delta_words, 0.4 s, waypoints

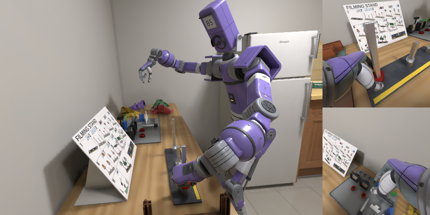R -114 120 1230, 6 97 -25, -97 0 -26, 11, tips 15 28 124, 15 65 125, 6 43 74, -10 41 65. L 57 431 546, 5 90 43, 99 1 -14, 24, tips 16 -20 125, 15 -73 125, 6 -44 65, -10 -43 57. Base. Camera 1283, -2 25 97, 100 6 0

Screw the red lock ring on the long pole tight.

R right 0 tipaway 0 open 1t500500500i500500500m500500500r500500500 L right 2 up 1 ccw 20 tipright 1 open 3t499502500i500498500m500500501r500500501 B500500500
